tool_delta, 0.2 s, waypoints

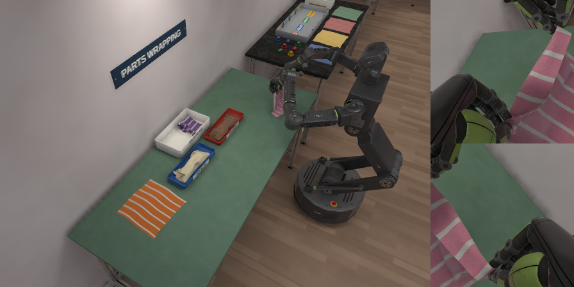R 483 1244 1784, -2 100 2, -97 -2 24, 0, tips 15 38 125, 22 50 126, 4 49 126, -13 47 121, -28 49 109. L 388 1243 1632, -2 100 1, 39 1 -92, 0, tips 16 -42 122, 20 -57 125, 4 -56 124, -12 -52 122, -28 -54 109. Base. Camera 1407, -1 73 69, 100 1 0

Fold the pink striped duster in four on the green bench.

R495517517502501500501t501520492i498488495m500493497r500500500l500500500 L490486517498501500501t501491496i500508497m500502499r500500500l500500500 B500500500
